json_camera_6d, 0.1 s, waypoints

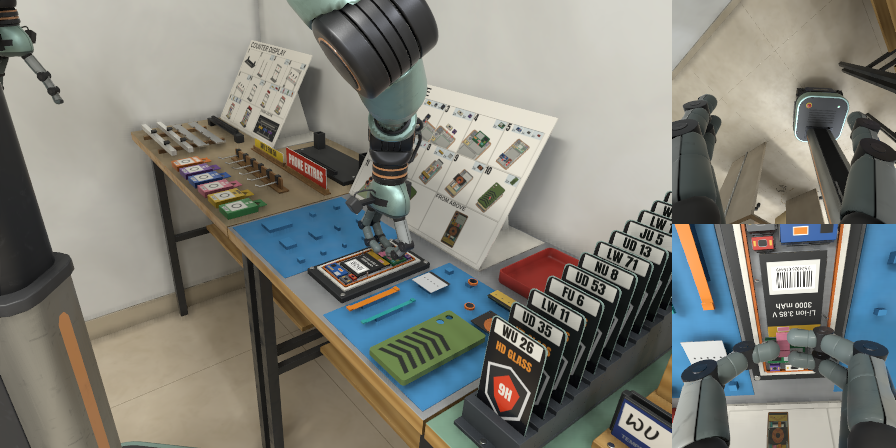R 91 54 912, 0 88 47, -56 -39 73, 6, tips 0 -13 129, 12 11 131, -12 11 130. L -685 -281 1098, 0 89 46, 99 5 -11, 126, tips 0 75 145, 12 -74 147, -12 -74 147. Base. Camera 1283, 0 -89 -46
{"right": {"position": [0.091, 0.054, 0.912], "rotation": [-0.831, 0.263, -0.491, -0.557, -0.389, 0.734], "gripper": 0.006, "thumb": [0.000, -0.013, 0.129], "index": [0.012, 0.011, 0.131], "middle": [-0.012, 0.011, 0.130]}, "left": {"position": [-0.685, -0.281, 1.098], "rotation": [0.125, -0.458, 0.880, 0.992, 0.054, -0.113], "gripper": 0.126, "thumb": [0.000, 0.075, 0.145], "index": [0.012, -0.074, 0.147], "middle": [-0.012, -0.074, 0.147]}, "base": [0.000, 0.000, 0.000]}

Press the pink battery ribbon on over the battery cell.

{"right": {"position": [0.091, 0.061, 0.916], "rotation": [-0.835, 0.261, -0.484, -0.550, -0.408, 0.729], "gripper": 0.003, "thumb": [0.000, -0.011, 0.128], "index": [0.012, 0.009, 0.130], "middle": [-0.012, 0.009, 0.130]}, "left": {"position": [-0.686, -0.281, 1.098], "rotation": [0.125, -0.458, 0.880, 0.992, 0.053, -0.113], "gripper": 0.126, "thumb": [0.000, 0.075, 0.145], "index": [0.012, -0.074, 0.147], "middle": [-0.012, -0.074, 0.147]}, "base": [0.000, 0.000, 0.000]}
